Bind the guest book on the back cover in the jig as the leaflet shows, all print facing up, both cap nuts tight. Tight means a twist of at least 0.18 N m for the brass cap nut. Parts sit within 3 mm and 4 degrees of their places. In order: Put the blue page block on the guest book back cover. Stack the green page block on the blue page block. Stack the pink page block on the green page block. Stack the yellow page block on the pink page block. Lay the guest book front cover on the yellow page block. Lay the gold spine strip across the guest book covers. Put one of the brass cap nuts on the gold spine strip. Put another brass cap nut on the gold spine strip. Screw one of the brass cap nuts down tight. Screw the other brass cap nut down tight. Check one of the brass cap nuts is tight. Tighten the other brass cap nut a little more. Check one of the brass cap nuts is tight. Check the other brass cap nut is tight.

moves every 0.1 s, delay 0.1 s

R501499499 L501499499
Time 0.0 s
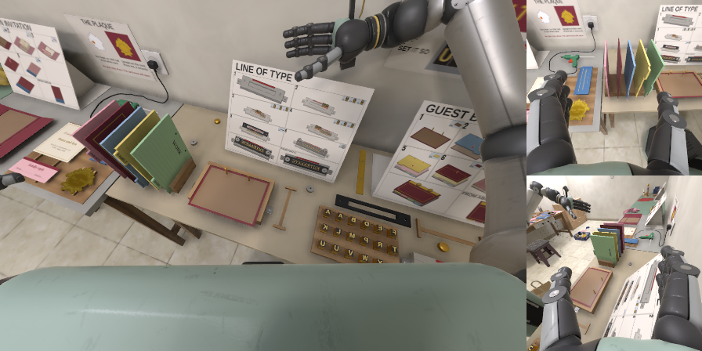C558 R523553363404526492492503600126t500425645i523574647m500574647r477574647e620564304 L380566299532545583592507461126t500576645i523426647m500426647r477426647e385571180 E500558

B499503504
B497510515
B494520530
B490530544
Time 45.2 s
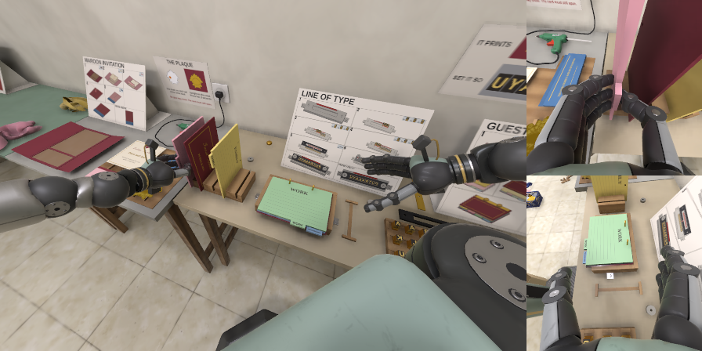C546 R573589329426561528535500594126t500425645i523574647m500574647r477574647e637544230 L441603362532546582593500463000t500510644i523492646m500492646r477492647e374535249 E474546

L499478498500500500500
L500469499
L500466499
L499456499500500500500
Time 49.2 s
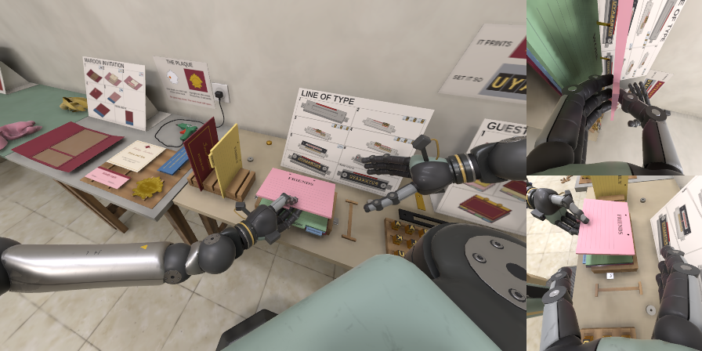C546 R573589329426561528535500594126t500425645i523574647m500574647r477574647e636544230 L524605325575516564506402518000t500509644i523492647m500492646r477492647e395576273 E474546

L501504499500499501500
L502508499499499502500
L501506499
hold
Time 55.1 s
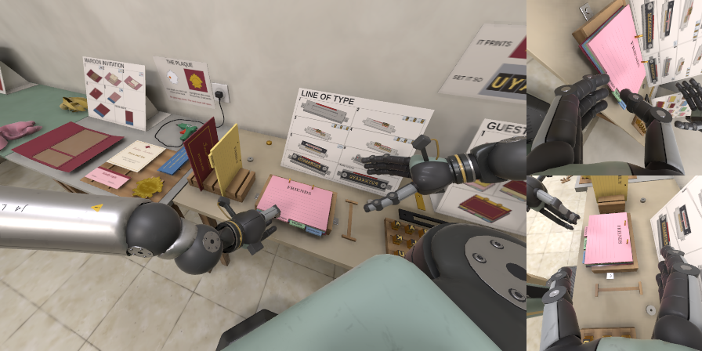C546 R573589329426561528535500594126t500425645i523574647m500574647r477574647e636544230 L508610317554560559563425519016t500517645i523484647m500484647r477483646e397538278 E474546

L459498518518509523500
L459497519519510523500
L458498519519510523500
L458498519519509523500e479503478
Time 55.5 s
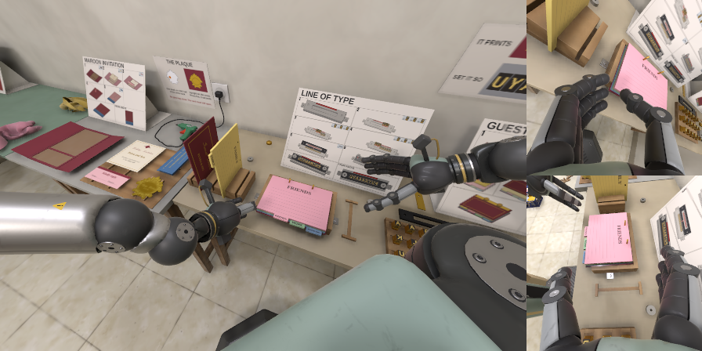C546 R573589329426561528535500594126t500425645i523574647m500574647r477574647e636544230 L490609326542558570586450489016t500517645i523484647m500484647r477483646e389533269 E474546

L460499518518509523500
L463499517516508521500
L471499513513506516500
L480499508510505511500
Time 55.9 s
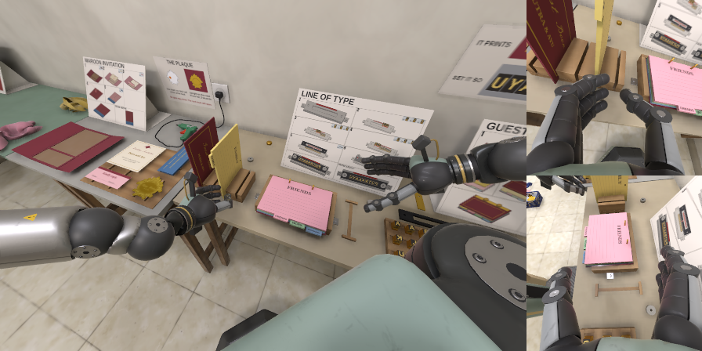C546 R573590329426561528535500594126t500425645i523574647m500574647r477574647e636544230 L472609335533551579594487469016t500517645i523484647m500484647r477483646e380536259 E474546

L490499503505503506500
hold
L500499499
hold
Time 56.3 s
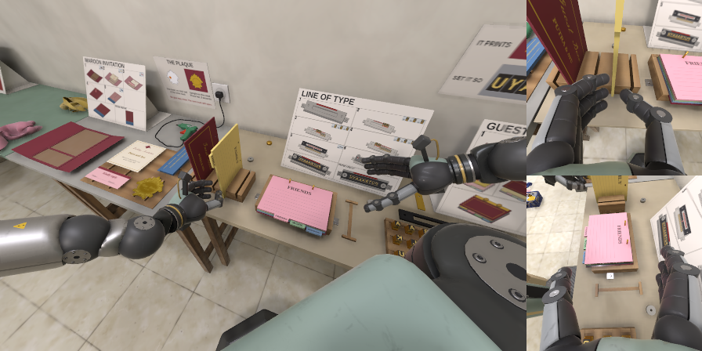C546 R573590329426561528535500594126t500425645i523574647m500574647r477574647e637544230 L467608338532547582593500464016t500517645i523484647m500484647r477483646e377538256 E474546

L500500500
L501504504
L504507509
L505507512
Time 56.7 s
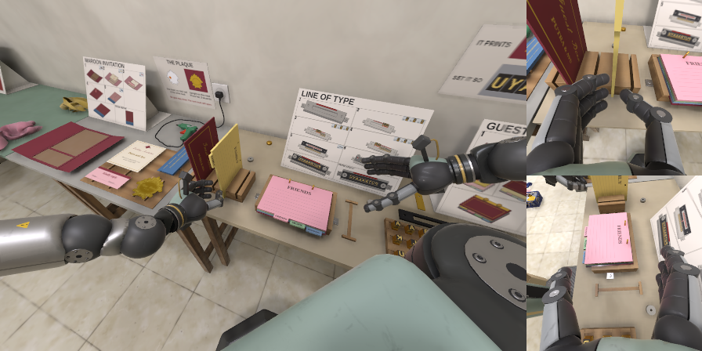C546 R573590329426561528535500594126t500425645i523574647m500574647r477574647e637544230 L467609339532547582593500464016t500517645i523484647m500484647r477483646e377539257 E474546

L506505513
L505503512
L505501513
L505501513
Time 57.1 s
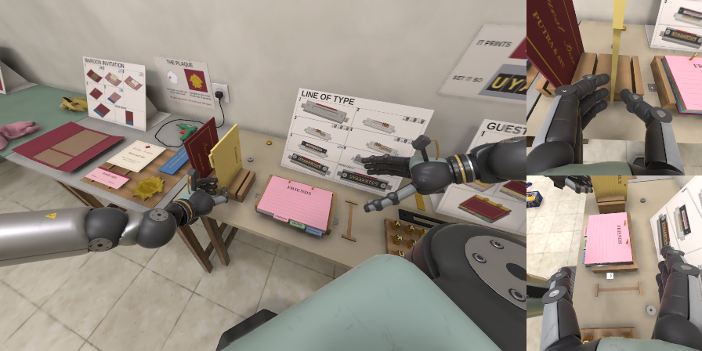C546 R573590329426561528535500594126t500425645i523574647m500574647r477574647e636544230 L470612345532547582593500464016t500517645i523484647m500484647r477483646e381541262 E474546

L505501510
L502501505
hold
hold
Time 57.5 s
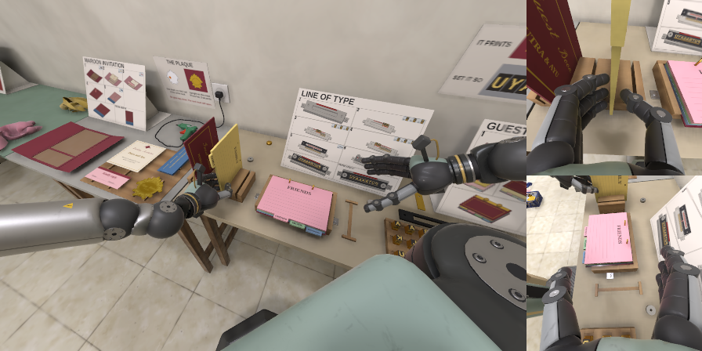C547 R573590329426561528535500594126t500425645i523574647m500574647r477574647e636544230 L472613350532547582593500464016t500517645i523484647m500484647r477483646e383542265 E474546

hold
L500499499t500498500i500502500m500502500
Lt500495500i500505500m500505500r500504501
Lt500495500i500505500
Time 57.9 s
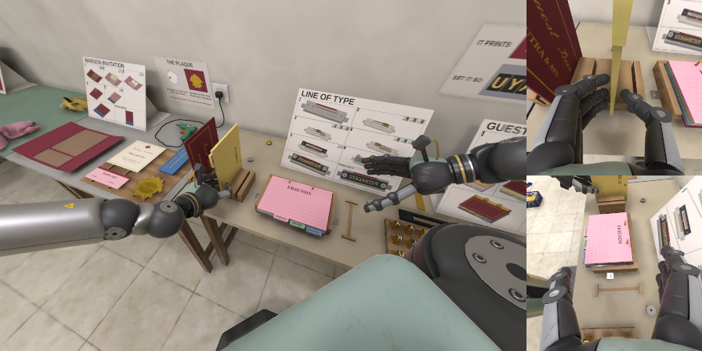C546 R573590329426561528535500594126t500425645i523574647m500574647r477574647e636544230 L472613350532547582593500464013t500516645i523486647m500486647r477484646e383542265 E474546

Lt500495500i500505500m500505500r500504500
Lt500495500i500506500m500505500r500506500
Lt500495500i500506500m500505500r500506500
Lt500497500i500500499m500506500
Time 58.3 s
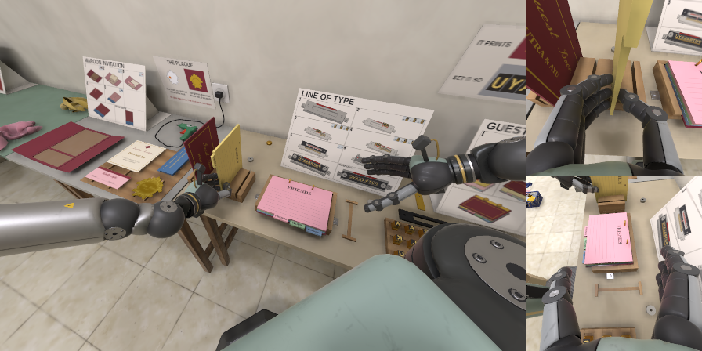C546 R573590329426561528535500594126t500425645i523574647m500574647r477574647e636544230 L472613350532547582593500464004t500511645i523491647m500490647r477489647e383542265 E474546

Lt500498499i500502499m500502499r500501499
Lt500489494i500507497m500506497r500506497
Lt500479488i500513495m500511494r500511494
Lt500473484i500516493m500515493r500514493
Li500515493
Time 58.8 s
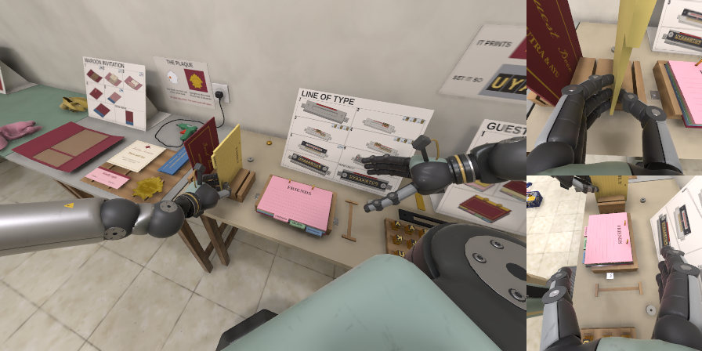C546 R573590329426561528535500594126t500425645i523574647m500574647r477574647e636544230 L472613350532547582593500464001t500510645i523492647m500491647r477491646e383542265 E474546

Lt500475485
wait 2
L499489498
L499479498
L499473498e501479495
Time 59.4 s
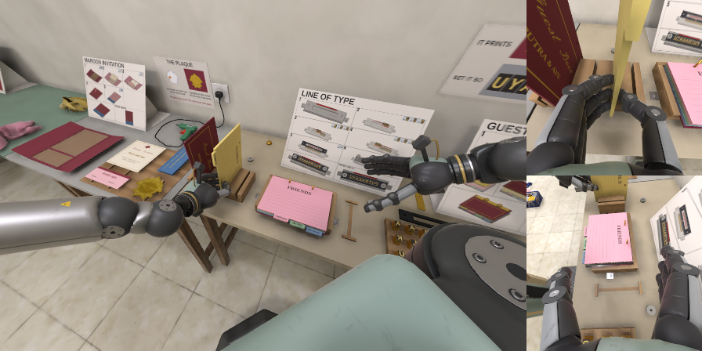C547 R573590329426561528535500594126t500425645i523574647m500574647r477574647e636544230 L472610349532547582593500464000t500509644i523492647m500492647r477491646e383541265 E474546

L500471498e502477495
L503464498500500498500e502474493
L506461497498499495500
L513473493495498491500
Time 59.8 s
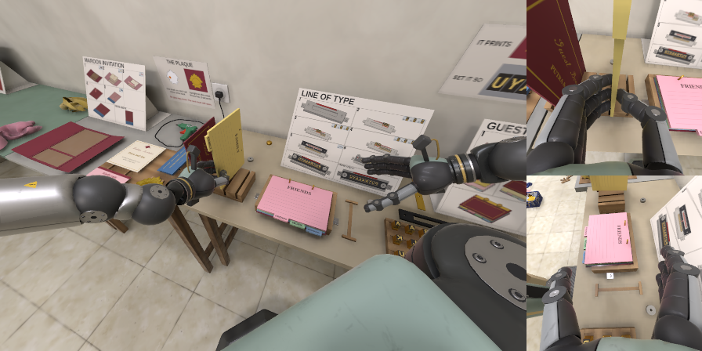C546 R573589329426561528535500594126t500425645i523574647m500574647r477574647e636544230 L472596349533547582593498464000t500509644i523492647m500492647r477491646e384530262 E474546

L520489489493498487500
L523498489493498485500
L523500489493498484500
L523501488493498484500
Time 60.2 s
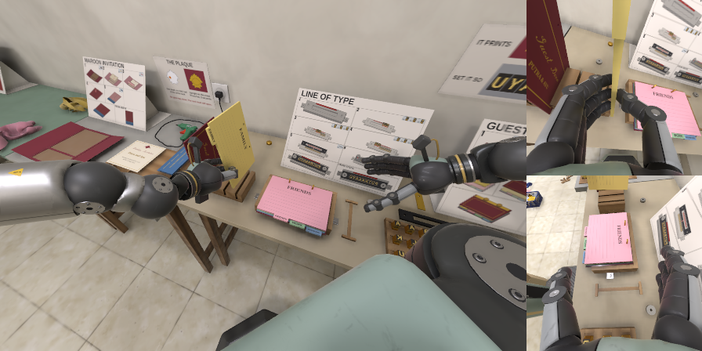C546 R573589329426561528535500594126t500425645i523574647m500574647r477574647e636544230 L481592345540549578592476468000t500509644i523492647m500492647r477491646e385527263 E474546

L524502487492498484500
L524501488492498484500e504509508
L523501489493498484500
L523501488493498484500
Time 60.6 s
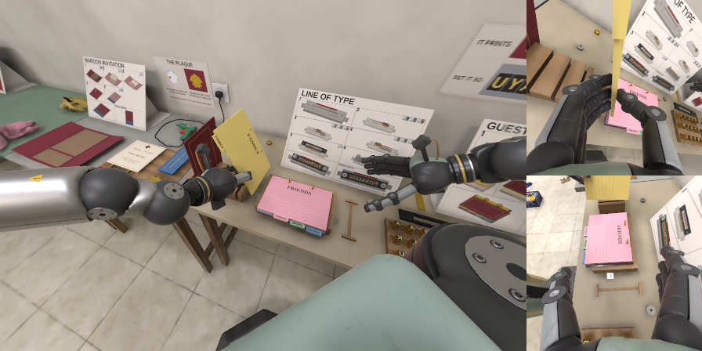C546 R573589329426561528535500594126t500425645i523574647m500574647r477574647e636544230 L492593340549547573584451476000t500509644i523492647m500492647r477491646e387531266 E474546

L523501488493499485500
L523501488493499485500
L523501488492498485500
L523502488492498484500
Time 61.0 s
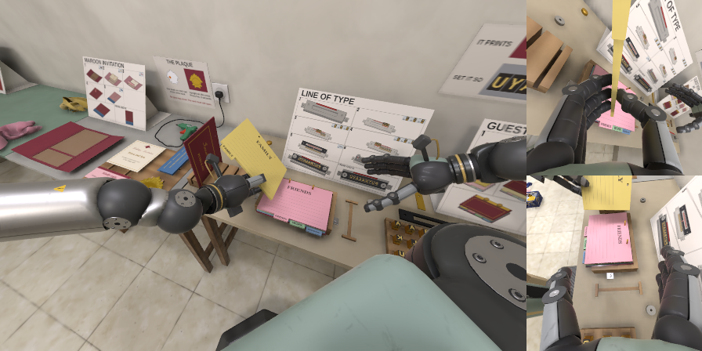C546 R573589329426561528535500594126t500425645i523574647m500574647r477574647e636544230 L503594335558543569570430485000t500509644i523492647m500492647r477491646e388538270 E474546

L523502488493498484500t500476486i500516492m500515492r500512495
L523502488493498484500e507520509
L523501488493498485500e508520509
L524502488492498485500e508526509
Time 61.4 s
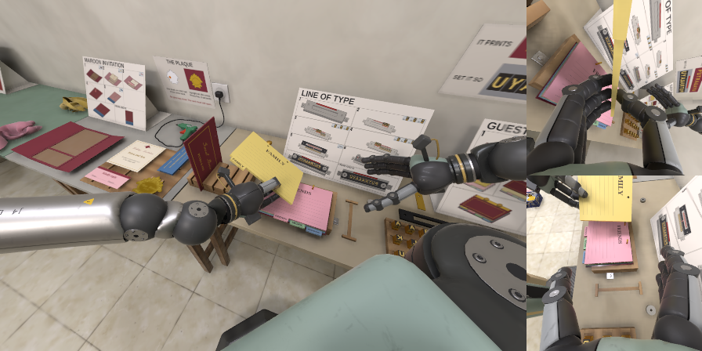C546 R573589329426561528535500594126t500425645i523574647m500574647r477574647e636544230 L513595331565537566552415497000t500509644i523492647m500492646r477491646e391547273 E474546

L523502488492498484500
L523501487493498484500
L523501488493498485500
L524502488493498485500
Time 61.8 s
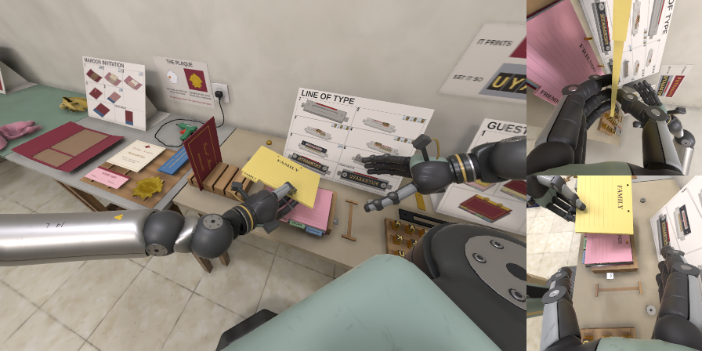C546 R573589329426561528535500594126t500425645i523574647m500574647r477574647e636544230 L524596326571529564530405510000t500509644i523492647m500492646r477491646e394559277 E474546

L523503488493498485500
L518507490494499488500
L513512492496499491500
L507516495
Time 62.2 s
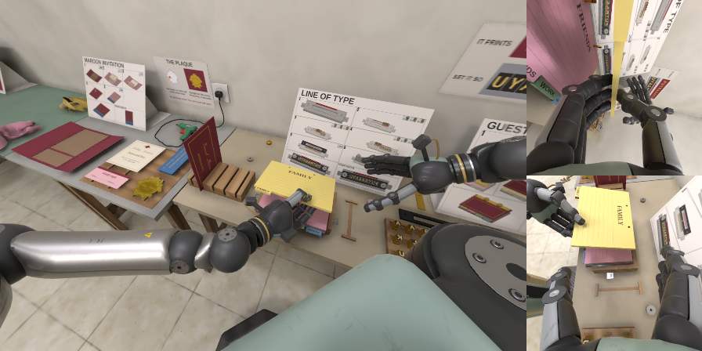C546 R573589329426561528535500594126t500425645i523574647m500574647r477574647e636544230 L533599322574522563511403521000t500509644i523492647m500492646r477491646e400574278 E474546

L502518497
L499510499
hold
L499499499
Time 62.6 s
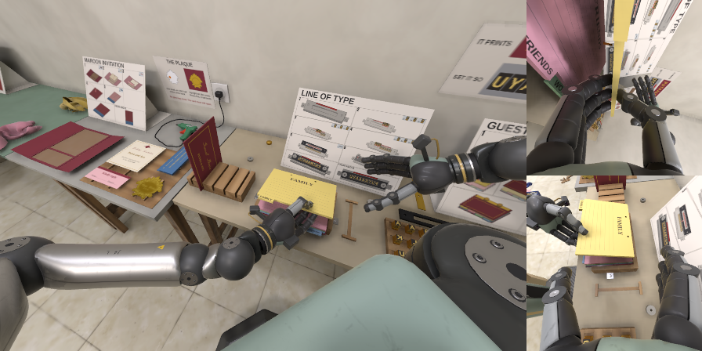C546 R573589329426561528535500594126t500425645i523574647m500574647r477574647e636544230 L534604322574521563509403522000t500509644i523492647m500492646r477491646e402582277 E474546

hold
hold
L500503499
L499507499501499500500
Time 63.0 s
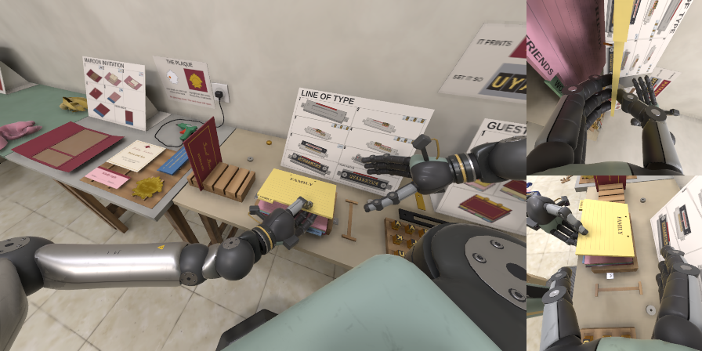C546 R573589329426561528535500594126t500425645i523574647m500574647r477574647e636544230 L534605322574521563509403522000t500509644i523492647m500492646r477491646e402582276 E474546

L499505499
hold
L500499499501500500500
hold
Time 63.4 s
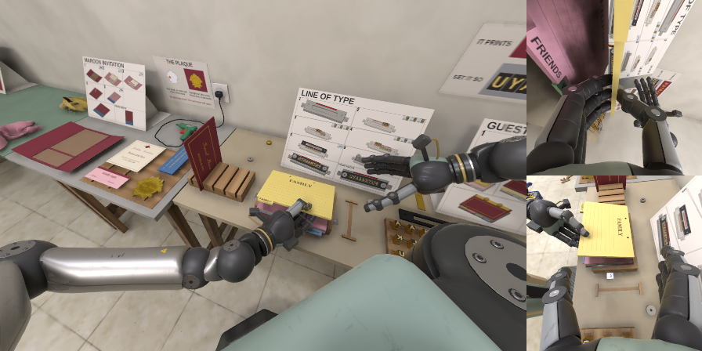C546 R573589329426561528535500594126t500425645i523574647m500574647r477574647e636544230 L534607322574520564508403521000t500509644i523492647m500492646r477491646e402584276 E474546

hold
L500501498501500500500
L500503498
L500503498501500500500
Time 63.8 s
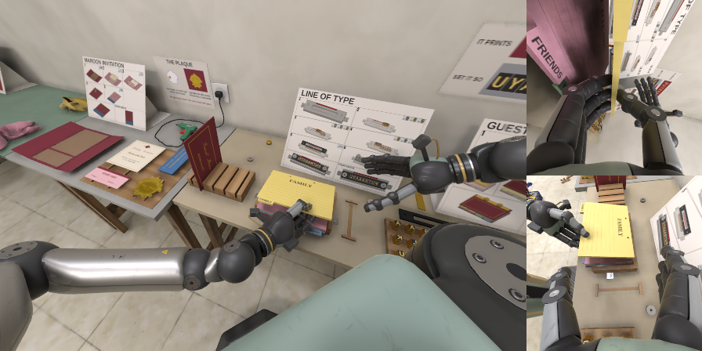C546 R573589329426561528535500594126t500425645i523574647m500574647r477574647e636544230 L534607322574520564508403521000t500509644i523492647m500492646r477491646e403585276 E474546

L499502499
L500503498
L500502498
L499501498
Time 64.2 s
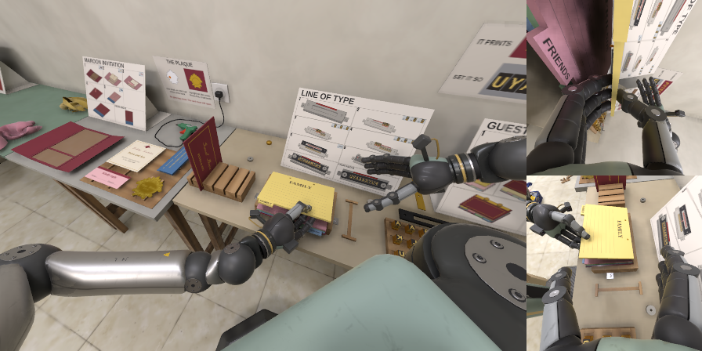C546 R573589329426561528535500594126t500425645i523574647m500574647r477574647e636544230 L534609321574520564508402520000t500509644i523492647m500492646r477491646e403586275 E474546

L498501499i500517492r500511496e500499500
L499502499e501499501
L501501500
hold
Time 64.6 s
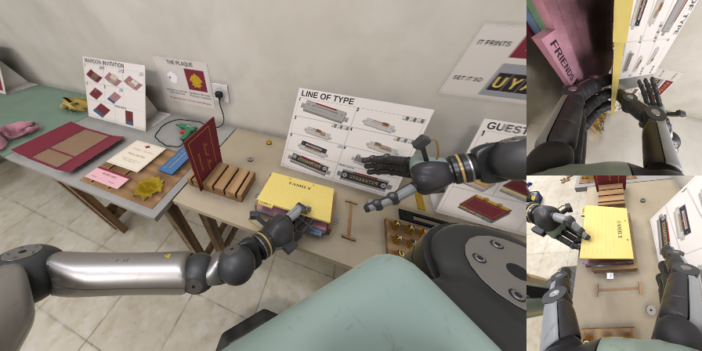C546 R573589329426561528535500594126t500425645i523574647m500574647r477574647e636544230 L534610322574520564508402520000t500509644i523492647m500492646r477491646e403587275 E474546

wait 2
Lt500488494i500509496m500508497r500506498
Lt500499500i500501500m500501500r500501500
L500498499t500501500i500499500m500499500r500499500
L500497499
L500497500t500500499i500499499m500499499r500499499
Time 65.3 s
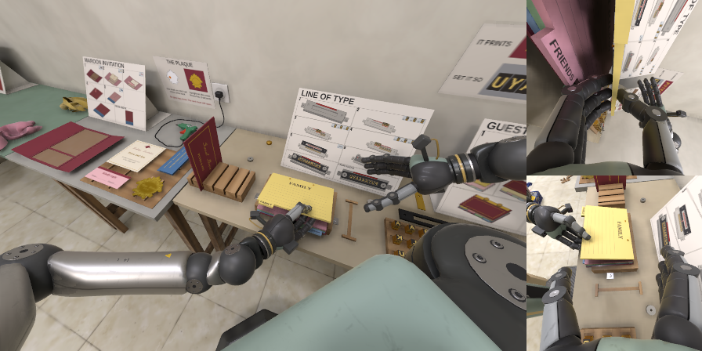C546 R573589329426561528535500594126t500425645i523574647m500574647r477574647e636544230 L534610322574520565508402520004t500511645i523490647m500490647r477490647e403586275 E474546

L500497499t500501499r500499499
L500497499t500505500i500496500m500495500r500495500
Lt500507500i500494499m500494500
L499498498498500503500t500505500
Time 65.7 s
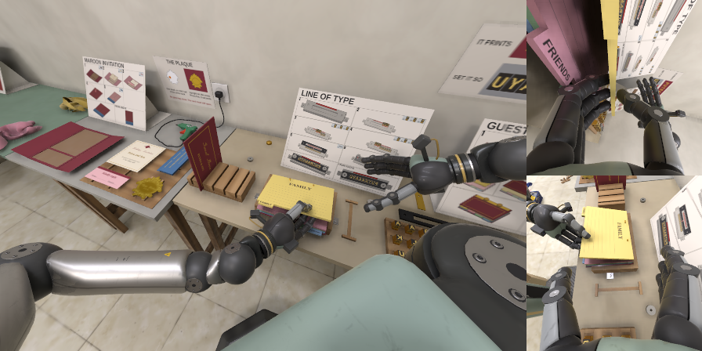C546 R573589329426561528535500594126t500425645i523574647m500574647r477574647e636544230 L534609322574520565508402520011t500515644i523485647m500486646r477487646e403586276 E474546

L499499498496500507500t500503500i500496499m500498500r500498500
L499499498494501510500r500499500
L499500497493501513500
L498502496492501515500i500500501
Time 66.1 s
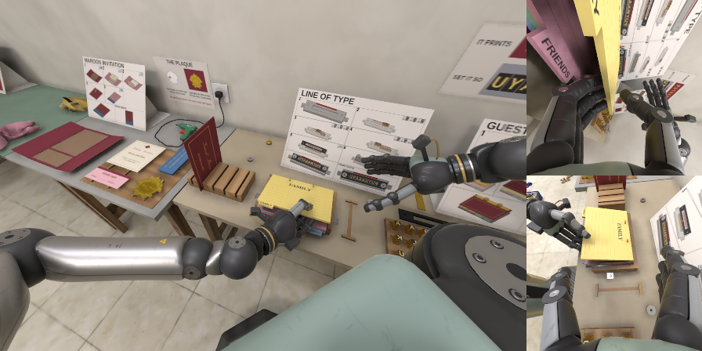C546 R573589329426561528535500594126t500425645i523574647m500574647r477574647e636544230 L534609321572532562519406527016t500517644i523482646m500483647r477484646e403579279 E474546

L498503495492500516500i500502500m500501500e518456522
L497503495493500514500
L496503494494500511500i500503500
L494503489496500506500
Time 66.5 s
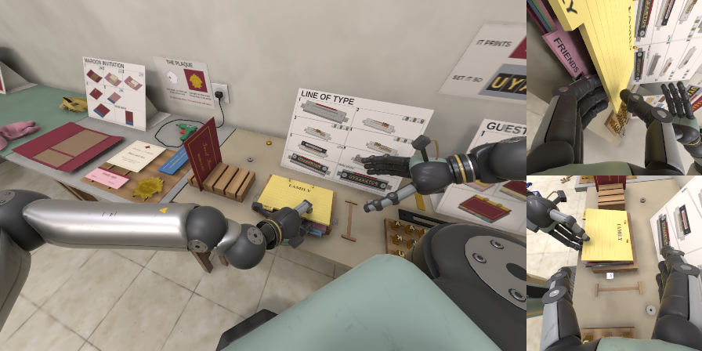C546 R573590329426561528535500594126t500425645i523574647m500574647r477574647e636544230 L533612319563553557539415536016t500517644i523482647m500484647r477484646e410563286 E474546

L493500485498500503500i500503500
L493498483
L493496482i500503499
L493493482i500501500
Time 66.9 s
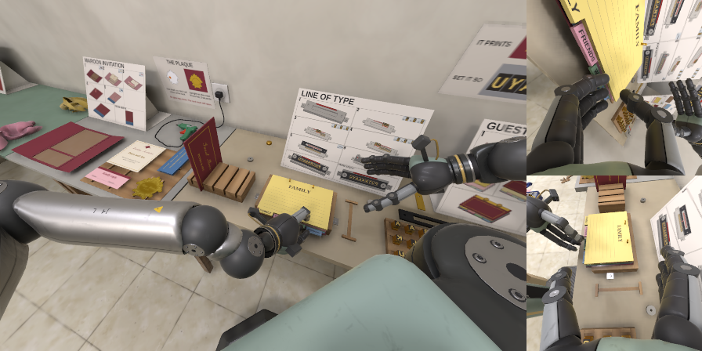C546 R573589329426561528535500594126t500425645i523574647m500574647r477574647e636544230 L530612312561557555542418538016t500517644i523485647m500484647r477484646e411558287 E474546

L494490484
L497493490i500499500
L499498496
hold
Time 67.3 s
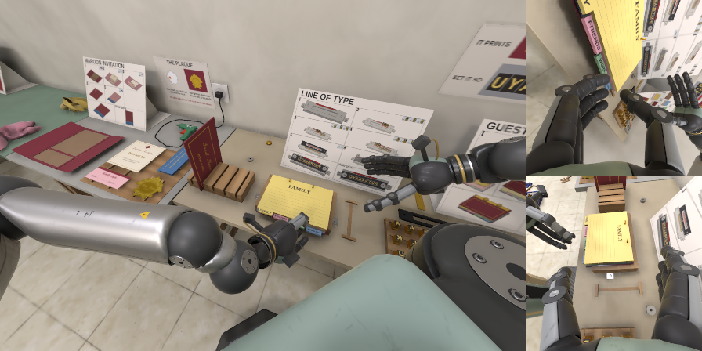C546 R573589329426561528535500594126t500425645i523574647m500574647r477574647e636544230 L529609308561557555542418538016t500517644i523485647m500484647r477484646e410555288 E474546

hold
L489497503503502503500
L478496508506503508500
L466494514510505512500
L458494518512506515500
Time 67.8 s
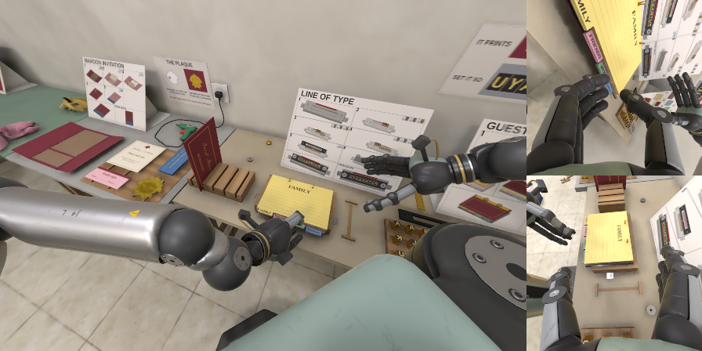C546 R573590329426561528535500594126t500425645i523574647m500574647r477574647e636544230 L524609310559558556548419534016t500517644i523484647m500484647r477484646e407553286 E474546

L453493520513507516500e467479477
L452493520513507517500e468483474
L451492521514507518500e468487470
L452493520514507517500
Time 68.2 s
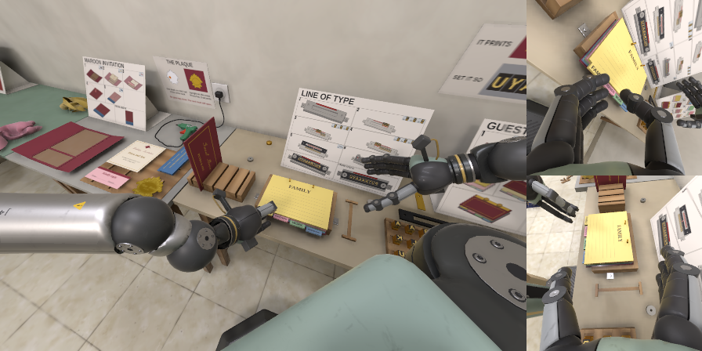C546 R573589329426561528535500594126t500425645i523574647m500574647r477574647e636544230 L502605320549560563571431510016t500517644i523484647m500484647r477484646e389544272 E474546

L452493520514507517500
L451494520513507518500
L451493520514507518500
L452493520514508517500
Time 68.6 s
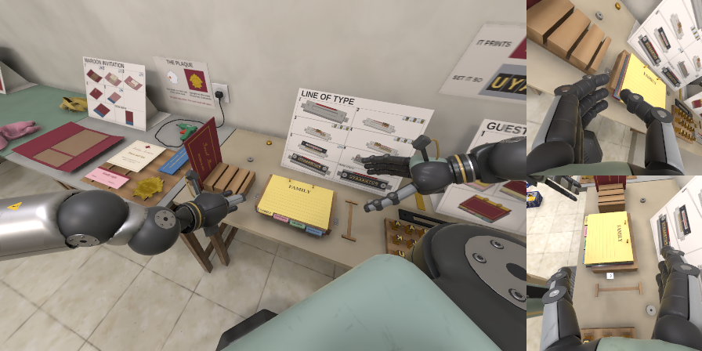C546 R573589329426561528535500594126t500425645i523574647m500574647r477574647e636544230 L483603329542558570585449491016t500517644i523484647m500484647r477484646e380543261 E474546

L451493520514508517500
L452494520514507517500e483504468
L455495518513506517500
L457494518512506516500
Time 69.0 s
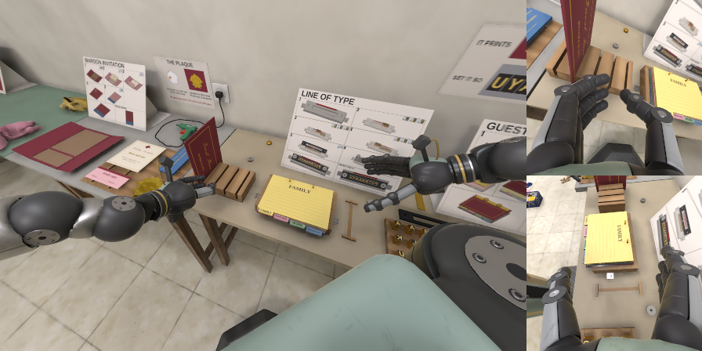C546 R573589329426561528535500594126t500425645i523574647m500574647r477574647e637544230 L462600338536553577593476473016t500517644i523484647m500484647r477484646e371545246 E474546

L467495513509505512500
L477496509507504508500
L488498504504502504500
hold
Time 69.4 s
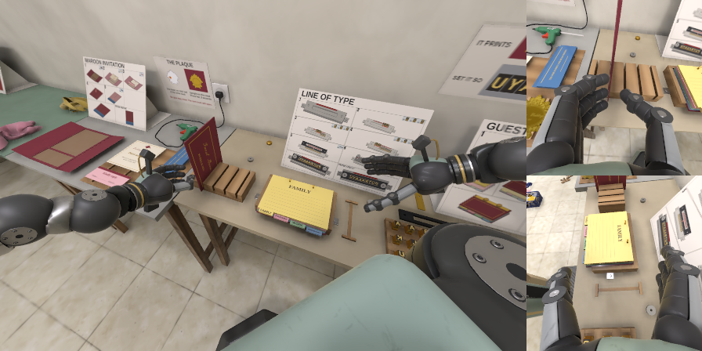C546 R573589329426561528535500594126t500425645i523574647m500574647r477574647e637544230 L447598345533547582593498464016t500517644i523484647m500484647r477484646e367547237 E474546

hold
hold
L503503504
L505506510
L506507513
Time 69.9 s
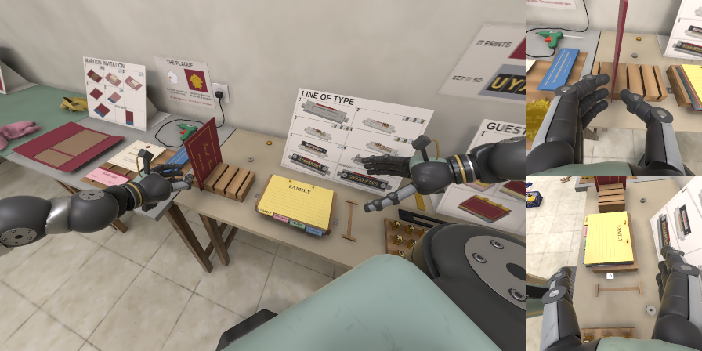C546 R573589329426561528535500594126t500425645i523574647m500574647r477574647e637544230 L446599346532547582593500464016t500517644i523484647m500484647r477484646e367548237 E474546

L505505513
L506503512
L506501512
L505501512
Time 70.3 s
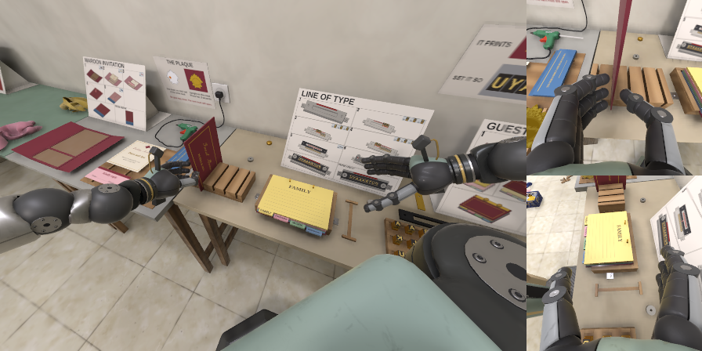C546 R573590329426561528535500594126t500425645i523574647m500574647r477574647e637544230 L449602352532547582593500464016t500517644i523484647m500484647r477484646e369549244 E474546

L504501511
L502500506
L501500501
hold
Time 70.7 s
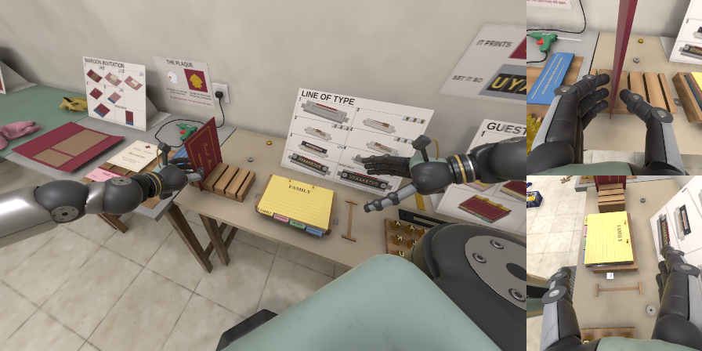C546 R573590329426561528535500594126t500425645i523574647m500574647r477574647e637544230 L451602357532547582593500464016t500517644i523484647m500484647r477484646e371550248 E474546

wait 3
Lt500498500i500503500m500504500r500503500
Lt500496500i500505500m500505500r500505500
Lm500505500
Lt500496501i500505500m500505500r500505500
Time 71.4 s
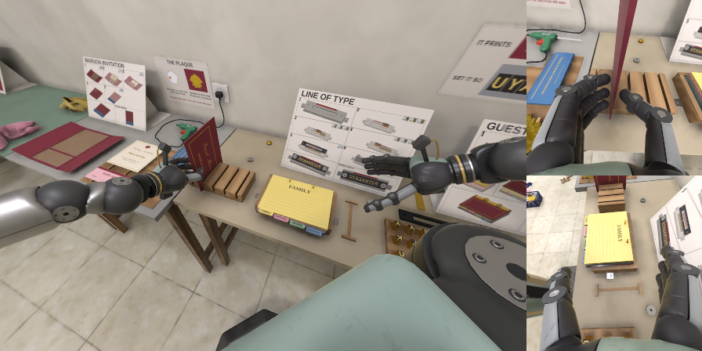C546 R573590329426561528535500594126t500425645i523574647m500574647r477574647e637544230 L451602357532547582593500464012t500516644i523486647m500487647r477486647e372550248 E474546

Lt500496501i500505500m500505500r500505500
Lt500496500i500505500m500505500r500505500
Lt500495500i500505500m500505500r500505500
Lt500494500i500504500m500501500r500500499
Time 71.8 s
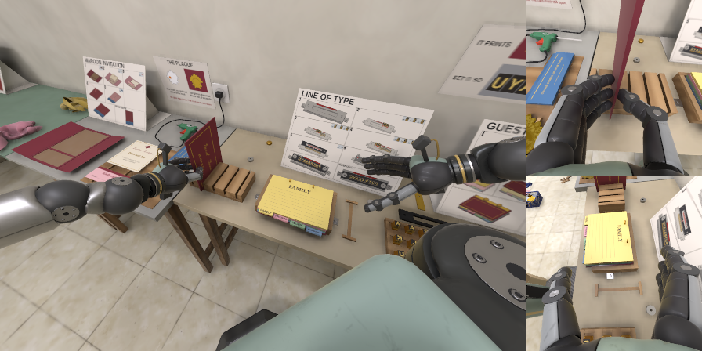C546 R573590329426561528535500594126t500425645i523574647m500574647r477574647e637544230 L451602357532547582593500464002t500511645i523492647m500492647r477492647e372550248 E474546

Lt500495498i500502499m500503499r500503499
Lt500486492i500507496m500508496r500508496
Lt500477486i500513493m500514493r500514494
Lt500476485i500514493m500515492r500515493
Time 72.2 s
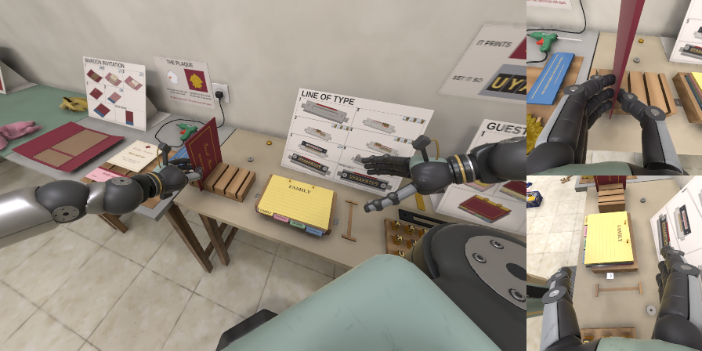C546 R573590329426561528535500594126t500425645i523574647m500574647r477574647e637544230 L451602357532547582593500464000t500509645i523494647m500493647r477492647e372550248 E474546

Lt500476485i500514493m500515492r500515493
L500493498m500515493
L500484498
L499476498e500484498
L499472498e501480498
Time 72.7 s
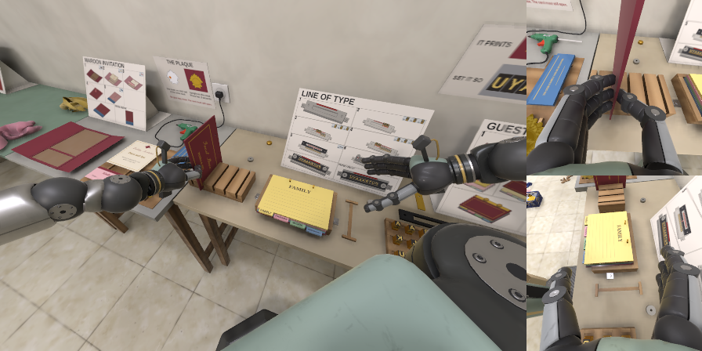C546 R573590329426561528535500594126t500425645i523574647m500574647r477574647e637544230 L451600357532547582593500464000t500508644i523494646m500494646r477493646e372548248 E474546

L502469497
L506462496498500497500
L512467494496499493500
L520485490493498489500
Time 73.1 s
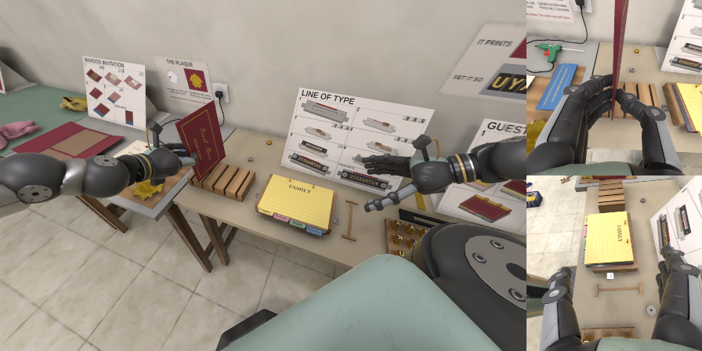C546 R573589329426561528535500594126t500425645i523574647m500574647r477574647e637544230 L452585356533547582593498464000t500508644i523494646m500494646r477493646e372539247 E474546

L527498488492497486500
L528503487492496485500
L528505487491496485500
L528504487491497485500
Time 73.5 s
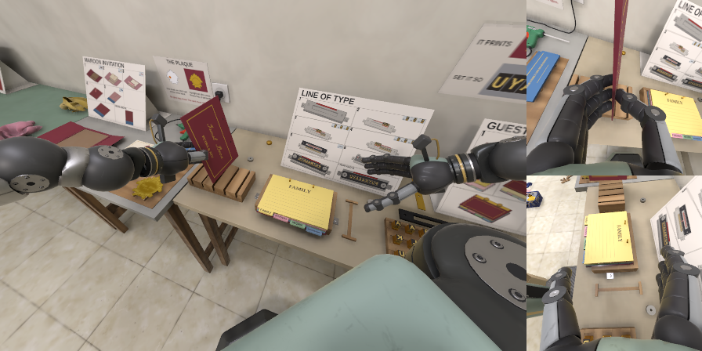C546 R573589329426561528535500594126t500425645i523574647m500574647r477574647e636544230 L463583352539550578592476469000t500508644i523494646m500493646r477493646e374537251 E474546

L527505487491497485500
L527505486491497485500e506504511
L527505486492497486500
L528505486492497485500
